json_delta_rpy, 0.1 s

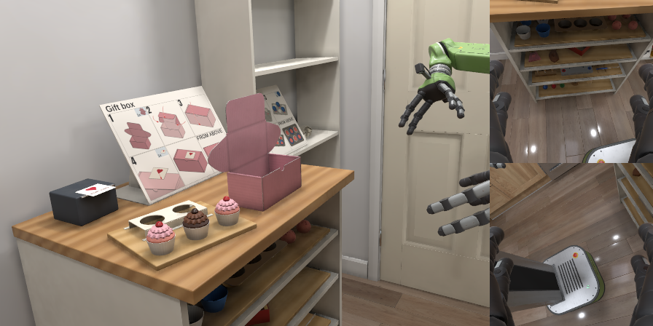R 372 -195 178, 1 80 -61, 86 -32 -40, 126, tips 18 -74 147, 18 74 147, -18 74 147, -18 -74 147. L 264 284 130, 84 -19 -50, -23 -97 0, 126, tips 18 74 147, 18 -74 147, -18 -74 147, -18 74 147. Base. Camera 223 1032 414, 49 -83 -28, -87 -49 -6

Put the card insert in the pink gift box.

{"right": {"position": {"x": 1.3, "y": 0.5, "z": -0.4}}, "left": {"position": {"x": 1.2, "y": 0.5, "z": -0.5}}, "base": {"forward": 18.1, "left": 8.2, "turn_left": -0.5}}
